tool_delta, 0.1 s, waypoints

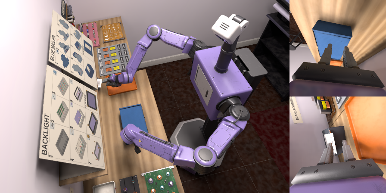R -347 1100 909, -82 52 26, 53 85 0, 30. L -134 1033 471, -9 91 41, -98 0 -22, 35. Base. Camera 1184, -5 82 57, 100 6 0

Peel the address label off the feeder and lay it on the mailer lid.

R500499502500500500500 L500500499500500500500 B500500500
